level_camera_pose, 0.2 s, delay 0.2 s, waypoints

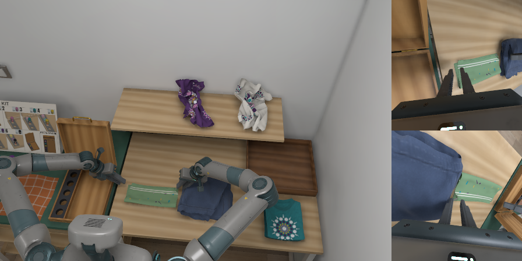R -93 1566 953, -45 88 14, -89 -44 -6, 22. L -404 1567 984, 46 88 11, 89 -44 -12, 22. Base. Camera 1637, -1 76 64, 100 1 0
R477891488455588514411456494022 L399892496546588511589456488022 B500500500

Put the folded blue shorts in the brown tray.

R472890491455588516412459476027 L399890496546587516588457479031
